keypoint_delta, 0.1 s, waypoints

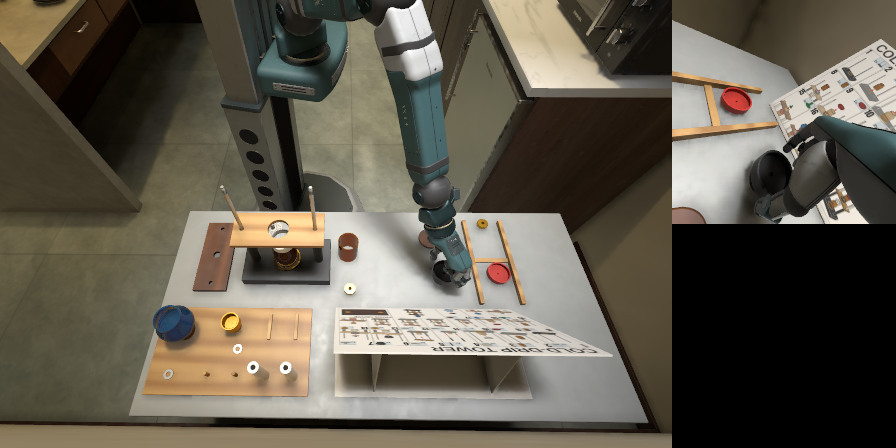R 267 740 327, 0 100 0, 54 0 -84, 48, tips 15 3 124, 15 89 125, 6 44 74. Base. Camera 787, 0 85 53, 100 1 0

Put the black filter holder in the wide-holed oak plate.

R500508500502500496498500504t500500500i500500500 B500500500
